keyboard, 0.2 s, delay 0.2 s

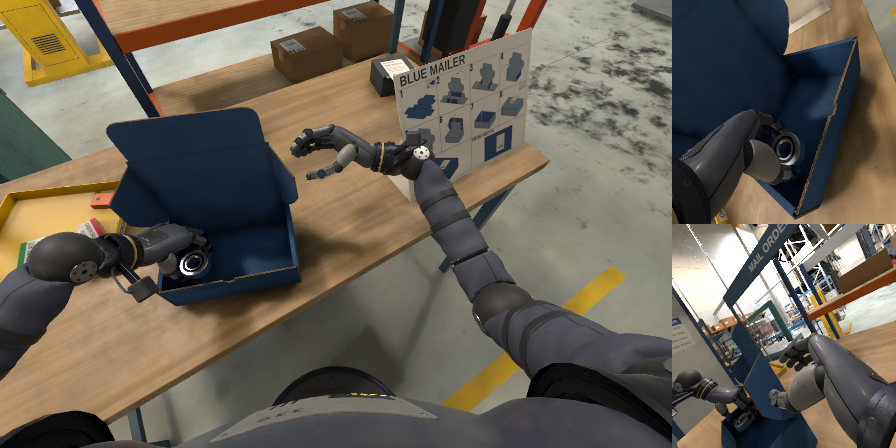R -60 411 410, -87 19 -46, -49 -36 79, 45, tips 15 17 124, 21 77 125, 4 77 125, -12 77 121, -27 80 109. L -291 545 254, 0 100 0, -47 0 -88, 51, tips 17 -18 126, 22 -84 126, 4 -83 127, -10 -40 67, -22 -39 59. Base. Head -5 57. Camera 1427, 0 84 54, 100 0 0

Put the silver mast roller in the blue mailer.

R> x1 L> f10 x15
